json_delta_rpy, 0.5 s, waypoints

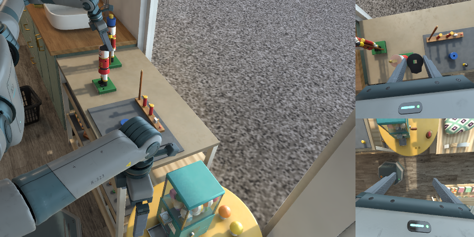R 408 -495 483, 0 0 -100, 0 -100 0, 128. L 520 545 345, 33 7 -94, 20 -98 0, 57. Base. Camera 284 -872 1168, 35 66 -67, 93 -33 16

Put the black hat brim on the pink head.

{"right": {"position": {"x": -0.2, "y": 0.5, "z": 0.3}, "rotation": {"roll": 0.0, "pitch": -0.1, "yaw": 0.0}}, "left": {"position": {"x": -5.5, "y": 84.7, "z": 29.5}, "rotation": {"roll": 0.3, "pitch": 0.0, "yaw": 0.2}, "grip": 0.37}, "base": {"forward": 0.0, "left": -0.1, "turn_left": 0.0}}
